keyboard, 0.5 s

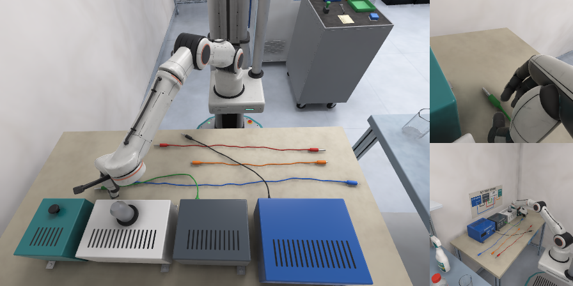R -438 684 306, -30 93 -21, -58 0 81, 12, tips 24 43 155, 24 91 157, 9 61 105, -14 57 94, -30 56 85. Base. Camera 1564, -5 81 58, 100 6 0

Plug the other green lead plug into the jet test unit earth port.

> a23 f17 w8 i6 e2 l8 z2 thumb 0 -2 0 index 1 2 0
